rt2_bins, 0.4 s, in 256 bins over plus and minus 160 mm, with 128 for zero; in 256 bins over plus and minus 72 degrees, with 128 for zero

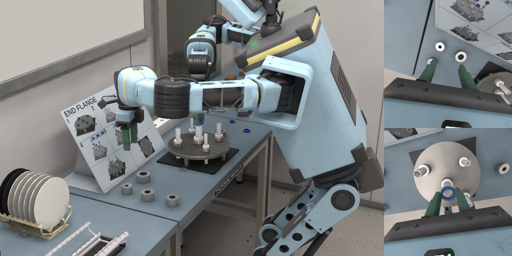R 369 -42 146, -1 0 -100, -17 -99 0, 35. L 518 259 165, 0 0 -100, -1 -100 0, 53. Base. Camera -121 1867 908, 24 -90 -37, -97 -26 -1

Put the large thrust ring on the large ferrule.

0 128 130 126 128 128 128 187 128 128 128 128 128 128 132 128 128 128
